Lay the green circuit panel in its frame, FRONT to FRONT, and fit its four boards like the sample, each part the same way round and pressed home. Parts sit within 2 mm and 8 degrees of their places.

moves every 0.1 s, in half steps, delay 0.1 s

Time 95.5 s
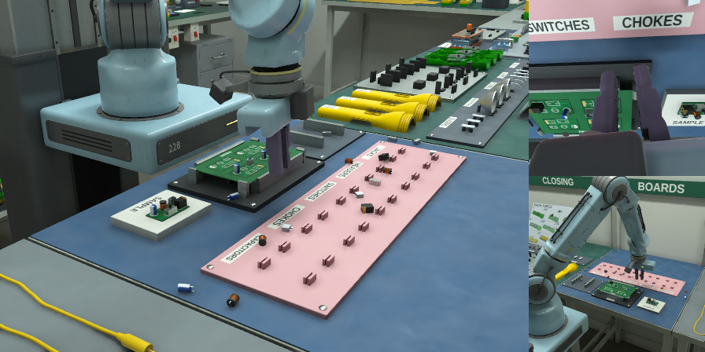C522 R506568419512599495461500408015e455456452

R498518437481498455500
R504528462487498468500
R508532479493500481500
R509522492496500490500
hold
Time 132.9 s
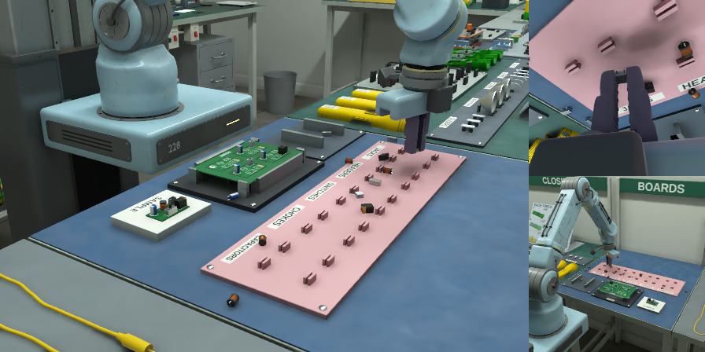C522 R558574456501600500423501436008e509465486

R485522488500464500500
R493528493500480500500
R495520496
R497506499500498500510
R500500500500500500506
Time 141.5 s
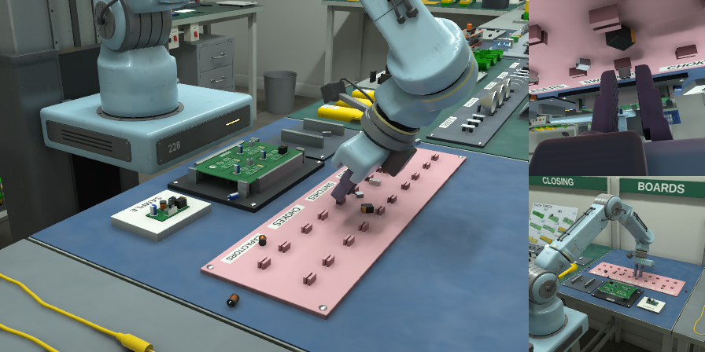C522 R527576422463590523445499416016e502482455

R502500499473498458500
R500498500475500461500
R500498500480500468500
R500498500484498475500
R501500497490498485500
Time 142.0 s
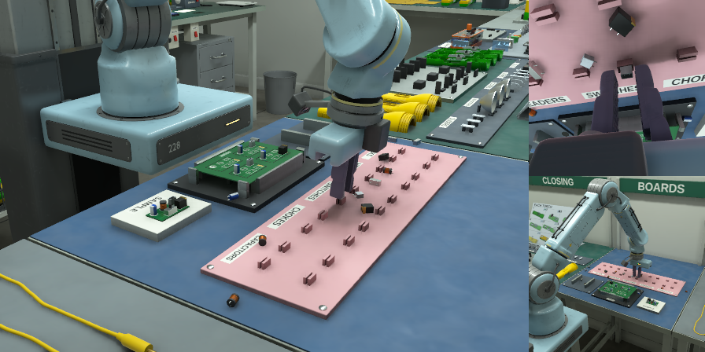C522 R527576422496600503446500416016e490466459

hold
hold
hold
R499504498498502501500
R499508498497502499500
R499506498
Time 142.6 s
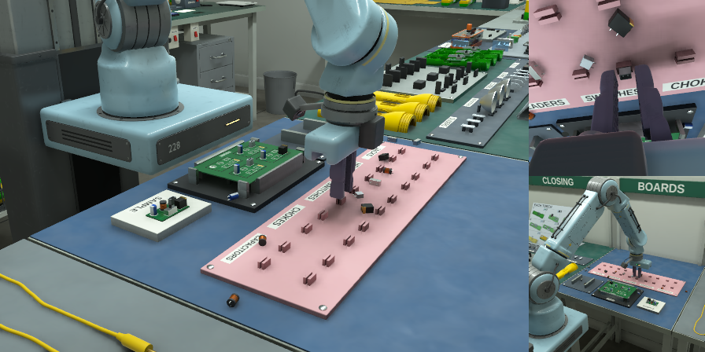C522 R527576422500600500446500416016e488464460

hold
hold
R500500500500500500484
hold
hold
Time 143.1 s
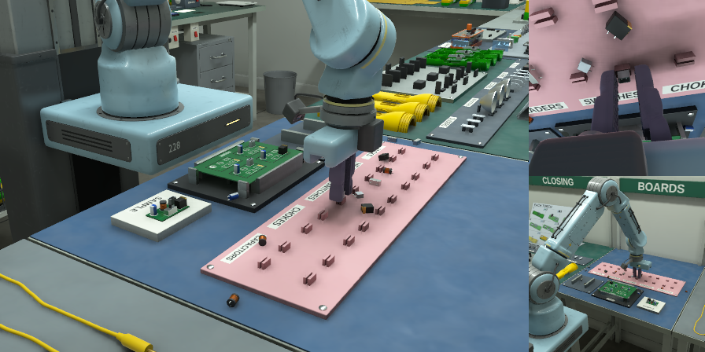C522 R527577422501600499445499416013e488464460

hold
hold
hold
hold
hold
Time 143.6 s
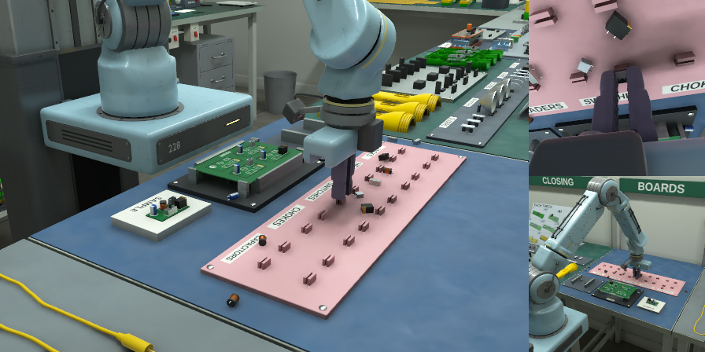C522 R527577422501600499445499416008e488464460

R500490500
R498480501
R486464509
R471454521
R445458537
R423470554
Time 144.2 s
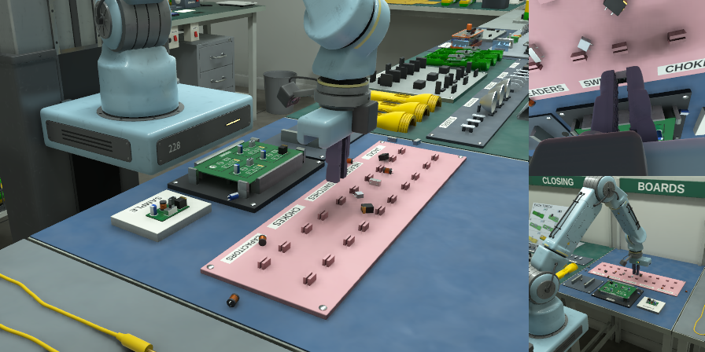C522 R524570424501600499445499416008e484459463

R411484561
R411492561
R410498559501498502500
R415500556
R426508551
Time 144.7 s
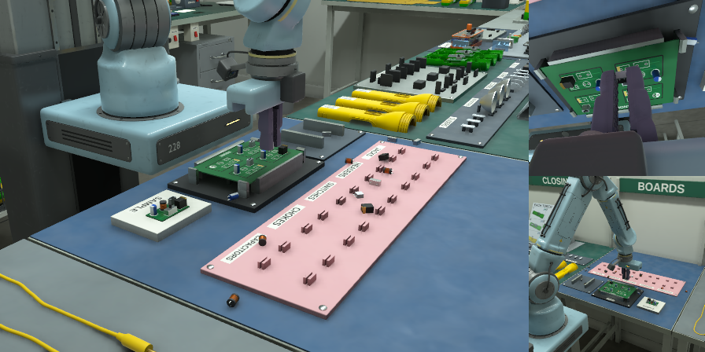C522 R501566439501600499446499416008e471447473

R441518542
R462528526
R483532511
R495522503
hold
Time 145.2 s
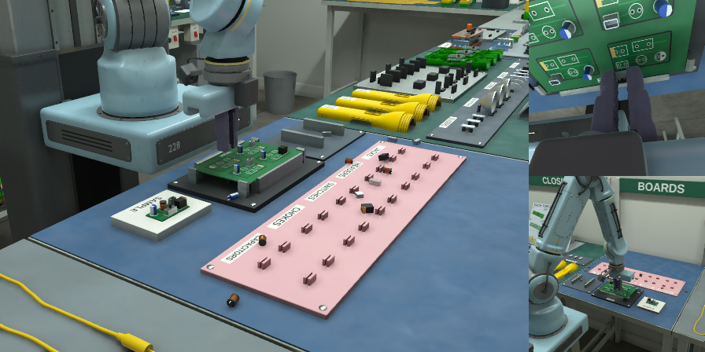C522 R487571448500600499446499416008e467445473

R500500500
hold
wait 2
R500502500
R500504500
R499506498
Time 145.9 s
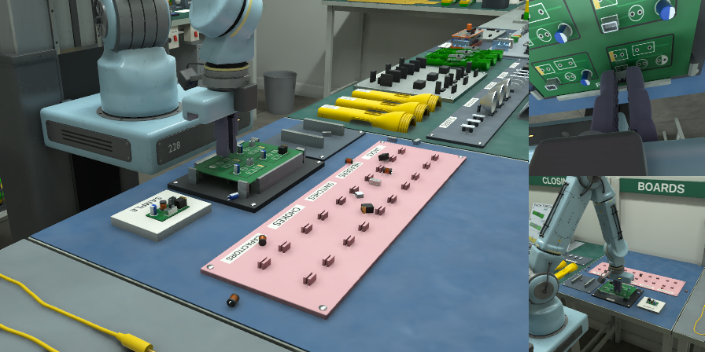C522 R487572448500600499446499416008e468446472

hold
R500504500
R501506502
R500508500
R500506500
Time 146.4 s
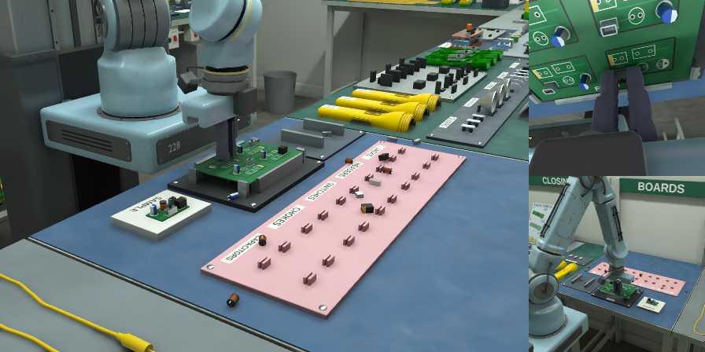C522 R487574448500600499446499416008e469447471

R500506500
hold
hold
R500504500
R501500502500500500510
R501500502500500500505
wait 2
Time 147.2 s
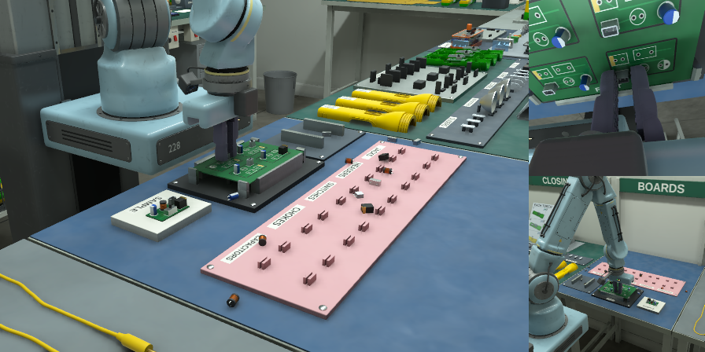C522 R487574448500600499446499416016e469447471

hold
hold
R500490500
R502478499500498500500
R502464492500484500500
R503456479500466500500
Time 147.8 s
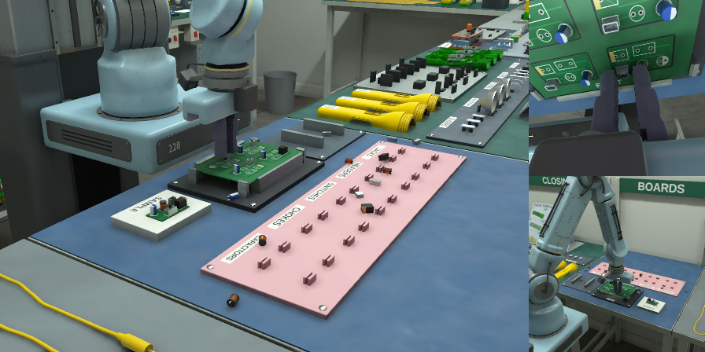C522 R487572448500600499446499416014e468445473

R503464463500446500500
R503482453500432500500
R505496445500422500500
R504504443500420500500
R504512446500422500500
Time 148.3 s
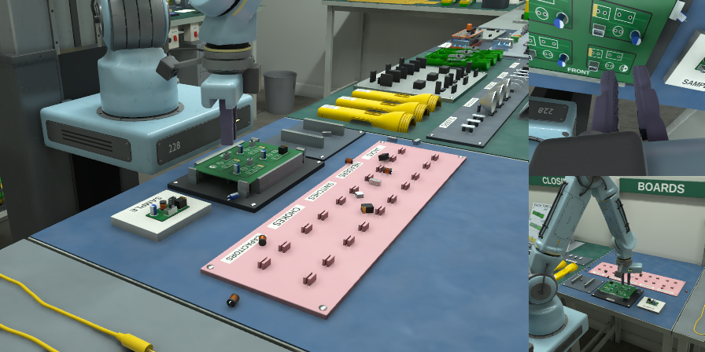C522 R489564438501600499496499400014e459444471

R503518448502426499500
R502528454500434500500
R501536461500446500500
R503540479500466500500
R501536490500484500500
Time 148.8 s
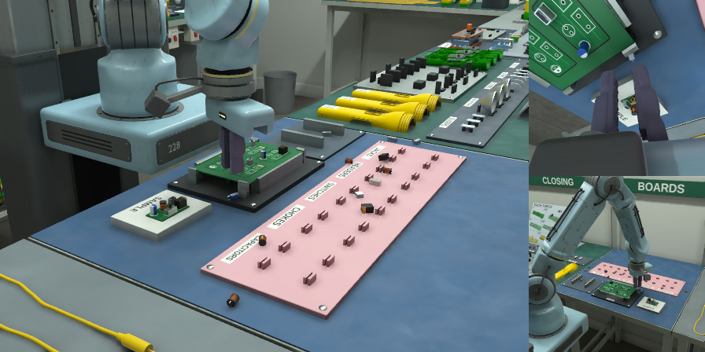C522 R489571425501600499557499418014e455452457

R501522497
hold
R500500500
hold
R500502500
R500508500
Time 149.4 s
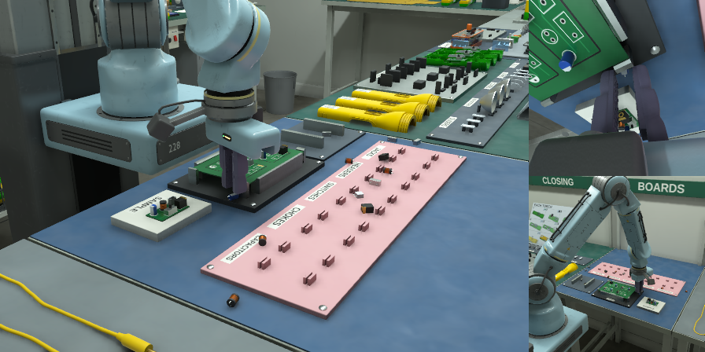C522 R490576423500600499562499422014e457456453

R499514498500502500500
R501516497
R501514497
hold
R500502500
